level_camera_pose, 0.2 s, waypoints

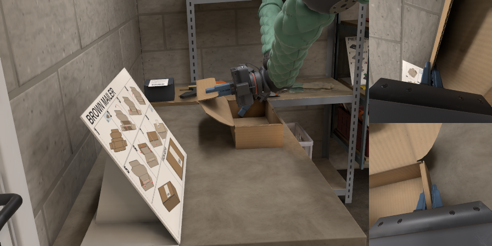R 174 439 1375, -58 82 1, 2 0 100, 9. L 56 309 1176, -99 14 1, 14 99 0, 2. Base. Camera 463, -2 32 95, 100 6 0
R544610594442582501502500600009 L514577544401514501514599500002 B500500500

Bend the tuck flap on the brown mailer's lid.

R543610594441581501503500600000 L517572544407538501538593499000
